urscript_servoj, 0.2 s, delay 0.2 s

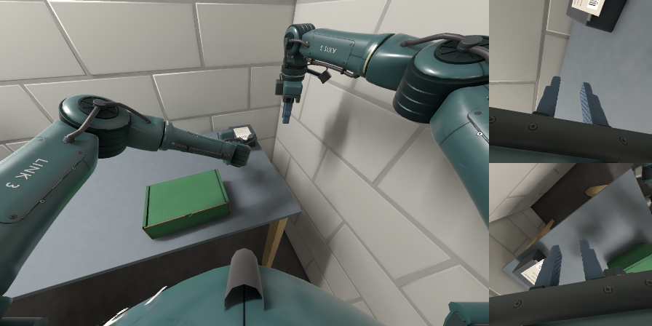R joints 109 10 -111 42 -66 91 -54, 624 -140 256, 3 -1 -100, -99 13 -3, 28. L joints 95 7 -124 80 35 -78 29, 650 91 130, 84 36 -41, -38 -16 -91, 30. Torso joints 375. Base. Head 0 42. Camera 114 0 510, 74 0 -67, 0 -100 0
servoj([1.9005, 0.1732, -1.9448, 0.7253, -1.1541, 1.5917, -0.9386]) # right
rq_move(190) # right
servoj([1.6652, 0.1153, -2.1608, 1.3886, 0.6029, -1.3690, 0.5042]) # left
rq_move(185) # left
set_torso([0.375])
set_base([0.000, 0.000, 0.0000])
set_head([-0.0012, 0.7349])

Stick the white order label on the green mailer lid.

servoj([1.9035, 0.1721, -1.9452, 0.7313, -1.1547, 1.5922, -0.9328]) # right
servoj([1.6677, 0.1210, -2.1614, 1.3978, 0.5999, -1.3699, 0.5086]) # left
set_base([0.034, -0.029, -0.1311])
